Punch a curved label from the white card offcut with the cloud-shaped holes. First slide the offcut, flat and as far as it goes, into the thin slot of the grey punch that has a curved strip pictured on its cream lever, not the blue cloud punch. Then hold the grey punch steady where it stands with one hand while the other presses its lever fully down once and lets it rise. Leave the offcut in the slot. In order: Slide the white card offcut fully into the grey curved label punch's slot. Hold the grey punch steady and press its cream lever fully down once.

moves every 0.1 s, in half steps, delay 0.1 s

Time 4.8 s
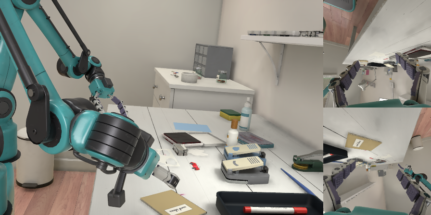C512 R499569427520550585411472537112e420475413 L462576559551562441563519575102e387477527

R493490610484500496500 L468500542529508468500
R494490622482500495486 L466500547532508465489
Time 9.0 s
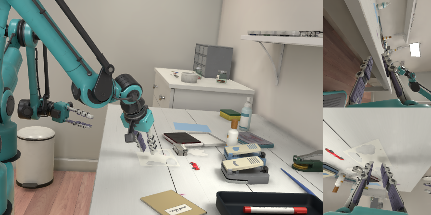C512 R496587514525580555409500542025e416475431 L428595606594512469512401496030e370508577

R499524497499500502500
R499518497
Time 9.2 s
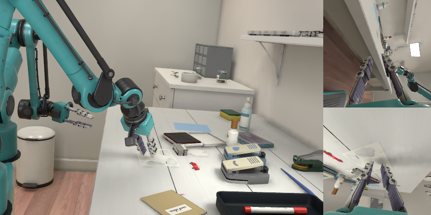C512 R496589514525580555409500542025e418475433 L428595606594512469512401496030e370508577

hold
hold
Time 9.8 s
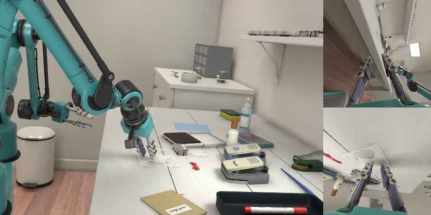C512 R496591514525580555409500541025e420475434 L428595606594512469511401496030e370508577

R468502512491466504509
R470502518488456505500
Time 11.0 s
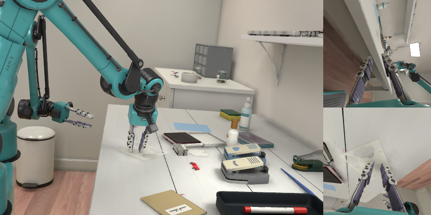C512 R486591526489592537405500470024e428479443 L428595606594512469512401496030e370508577

R479502543481452492500
R480504546482452491500
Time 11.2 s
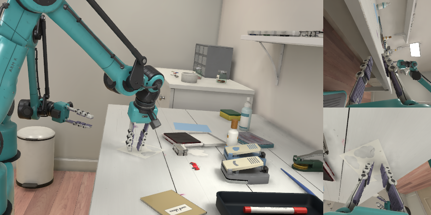C512 R485591530486594531409500458024e429480446 L428595606594512469512401496030e370508577

R479504548482452488500
R478504549483454486500
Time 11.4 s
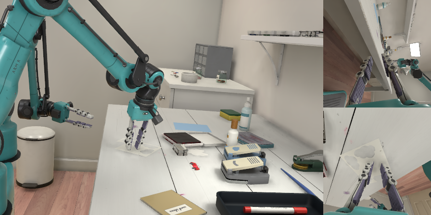C512 R483591533485595525414500449024e430482450 L428595606594512469512401496030e370508577

R477504551483454486500
R479504552483454484500
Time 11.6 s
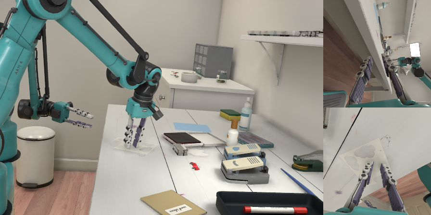C512 R482591536485597518421500438024e431483454 L428595606594512469512401496030e370508577

R479504552484454483500
R478504554487454482500
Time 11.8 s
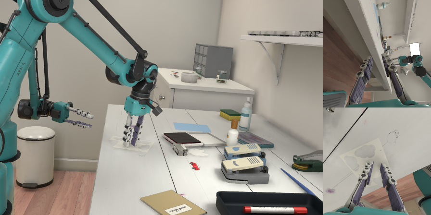C512 R480591542488599510432499427024e431485458 L428595606594512469512401496030e370508577

R476504553488454480500
R477504556489452478500
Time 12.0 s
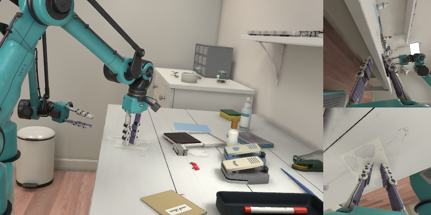C512 R478592546492600505442499419024e430487461 L428595606594512469512401496030e370508577

R477502556491452479500
R477502556492454477500
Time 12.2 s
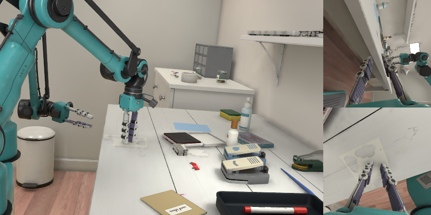C512 R477592550498600501453500412024e429488465 L428595606594512469512401496030e370508577

R478502554493454478500
R478500554494454477500
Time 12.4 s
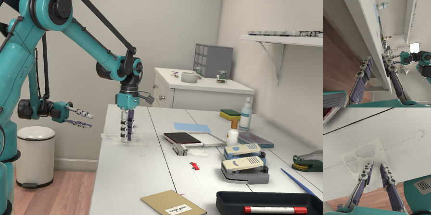C512 R475592555504600498464500407024e428489468 L428595606594512469512401496030e370508577

R477500556494454477500
R476500557497454476500
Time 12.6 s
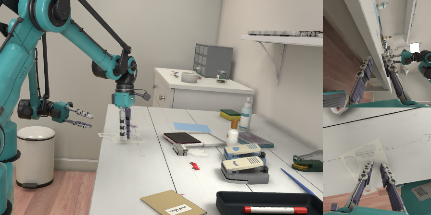C512 R473591559510599497476500403024e427490470 L428595606594512469512401496030e370508577

R478500558499454477500
R479500557502454476500
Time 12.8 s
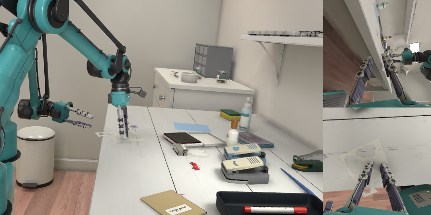C512 R471591563517599498489500401024e425492472 L428595606594512469511401496030e370508577

R480500555502452476500
R478500554503452477500
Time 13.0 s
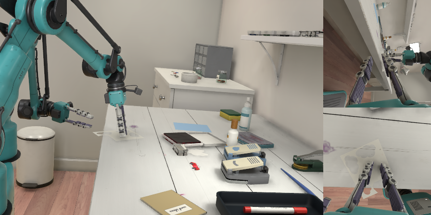C512 R470591568523597500501500400024e423492474 L428595606594512469511401496030e370508577

R479502557503452477500
R479502557505452478500
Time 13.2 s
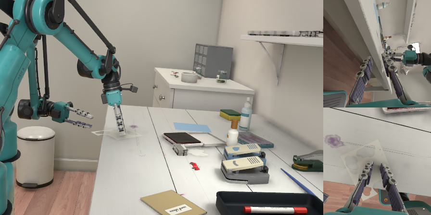C512 R468591572529596504515500401024e421493475 L428595606594512469511401496030e370508577

R479502557507452479500
R481502556508452481500
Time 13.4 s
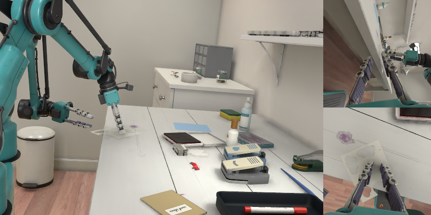C512 R467591577534593510528500404024e419493476 L428595606594512469511401496030e370508577

R481502556509452482500
R483502557509452482500
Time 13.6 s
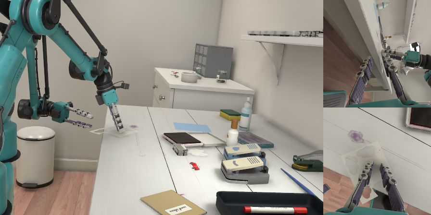C512 R465591581537591516540500408024e418493476 L428595606594512469511401496030e370508577

R484502555511452483500
R484502555512450486500
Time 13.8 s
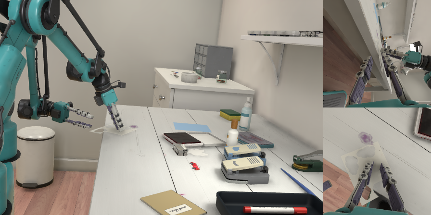C512 R464591586539589523551500414024e417493477 L428595606594512469511401496030e370508577

R484502555511450488500
R484502555513450489500
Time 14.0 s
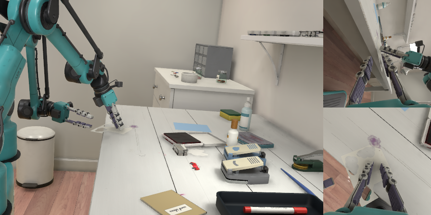C512 R463591590539587531563500422024e417493477 L428595606594512469511401496030e370508577

R486502556512450491500
R487502554512450491500
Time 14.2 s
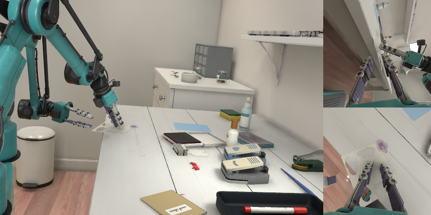C512 R462591594537584539573500431024e417493477 L428595606594512469511401496030e370508577

R489502551511454492500
R492502541510462494500
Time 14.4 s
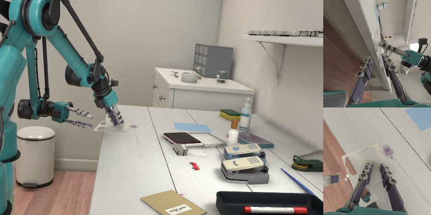C512 R461591599533582546581500442024e417494477 L428595606594512469511401496030e370508577

R494502528506472497500
R498502517
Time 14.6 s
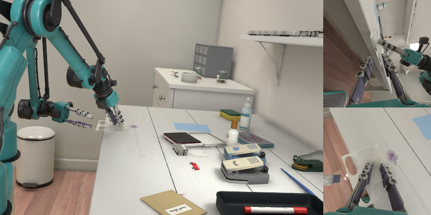C512 R460591602529581551587500451024e418494478 L428595606594512469511401496030e370508577

R498502508503490499500
hold
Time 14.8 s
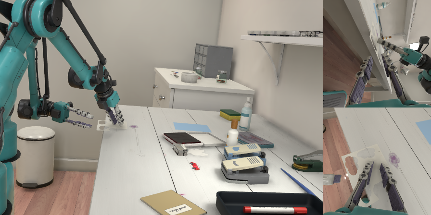C512 R460591603527580553589500454024e419494478 L428595606594512469511401496030e370508577

hold
hold
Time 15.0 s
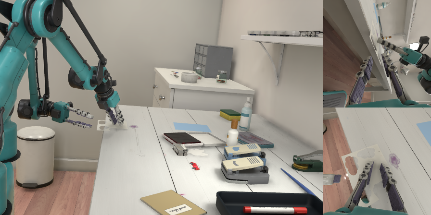C512 R460591603527580554590500456024e419494478 L428595606594512469511401496030e370508577

hold
L504496497
L509498496500502500495
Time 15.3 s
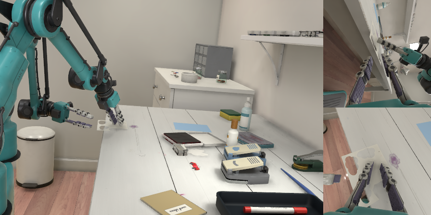C512 R460591603527580554590500456024e419494478 L428595606594512469511401496030e370508577

L520498493500504500500
L530500491500506500491
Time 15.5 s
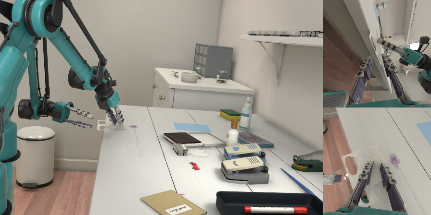C512 R460591603527580554590500456024e419494478 L429595605594512469511401496027e371508577

L537500490500506500500
L541502488500506500496
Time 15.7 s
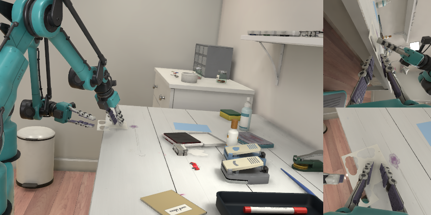C512 R460591603527580554590500456024e419494478 L431595605594512467511401496021e372508577

L541502488500506500500
L538502489500508500500
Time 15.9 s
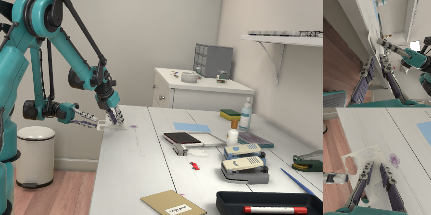C512 R460591603527580554590500456024e419494478 L435596604593512466511401496017e374509577

L530500491
L522498493
